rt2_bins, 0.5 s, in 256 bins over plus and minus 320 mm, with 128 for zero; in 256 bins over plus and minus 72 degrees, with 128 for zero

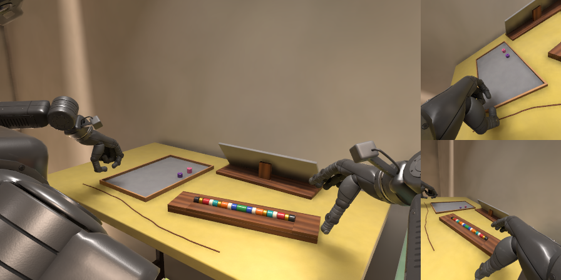R 545 -292 135, 1 58 -81, 81 47 35, 96, tips 15 -12 123, 21 106 124, 4 106 125, -13 107 122, -28 104 102. L 504 328 65, 2 -8 -100, -99 -12 -1, 10, tips 17 -29 106, 18 -63 108, 6 -43 74, -10 -40 66, -21 -39 59. Base. Camera -7 -450 407, 76 59 -27, 61 -79 0

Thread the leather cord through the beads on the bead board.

0 128 128 128 128 128 128 0 128 128 128 128 128 128 128 128 128 128 128 128 128 128 128 120 159 107 135 129 125 234 128 128 128 128 128 128 128 128 128 128 128 128 128 128 128 128 128 128
